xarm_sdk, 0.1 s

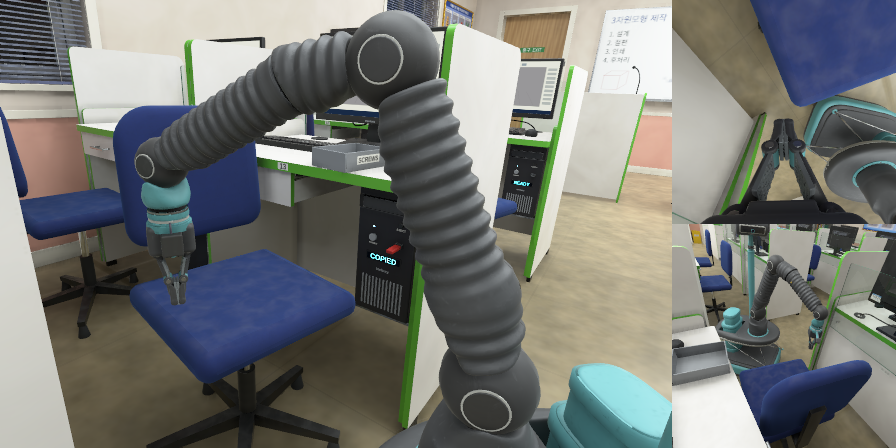R 501 -266 601, -1 0 -100, -97 -26 1, 0. Camera 335 396 954, -16 -93 -32, -99 15 4
arm.set_servo_cartesian([501.4, -265.5, 601.1, 179.5, 0.1, -75.0])
arm.set_gripper_position(0)

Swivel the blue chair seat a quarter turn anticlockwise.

arm.set_servo_cartesian([525.2, -266.7, 552.0, 179.9, -0.2, -84.5])
